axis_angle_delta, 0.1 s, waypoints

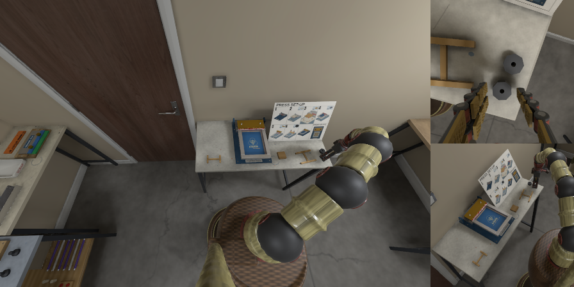R 529 -576 896, 1 0 -100, 40 -92 0, 52. Base. Camera 45 186 1896, 48 3 -87, 5 -100 0

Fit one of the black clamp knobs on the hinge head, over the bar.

position: 0.2 -0.1 -0.9; rotation: -0.15 0.18 0.97 1.5
base: 0.0 0.1 0.0
